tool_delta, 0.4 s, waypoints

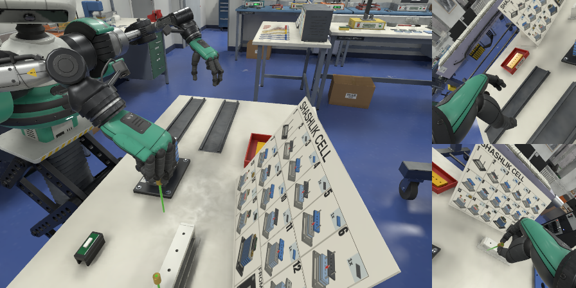R -107 309 364, 1 100 -1, 97 -1 -23, 1, tips 15 36 124, 16 58 126, 6 45 64, -10 41 58, -22 41 52. L -39 313 912, 0 100 0, -84 0 55, 77, tips 15 -1 124, 24 -93 125, 7 -93 126, -10 -40 66, -22 -39 59. Base. Camera 496, 0 54 84, 100 0 0

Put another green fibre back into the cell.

R651433465500500500499t501507498i501493498m500500500r500499501l500500500 L500500500500500500501t500501500i500500500m500500500r500500499l500500500 B500500500
